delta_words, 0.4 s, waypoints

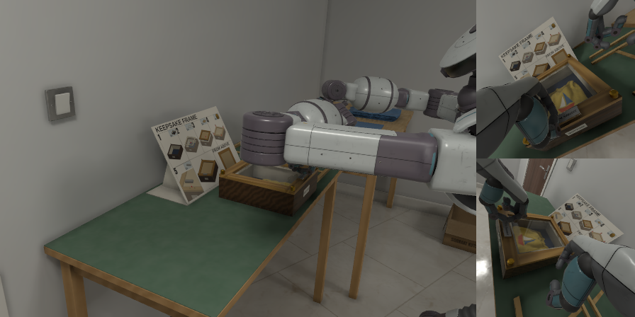R 284 488 1528, 0 100 -1, -97 0 -24, 16, tips 25 32 134, 26 83 136, 9 54 93. L 237 521 1293, 0 100 2, 90 1 -44, 0, tips 24 -49 132, 28 -64 134, 9 -56 79. Base. Camera 637, 1 34 94, 100 -3 0

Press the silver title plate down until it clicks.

R right 0 close 1t500500500i500500500m500500500 L left 2 down 1 near 3 tipaway 0t501500500i500500501m500501504
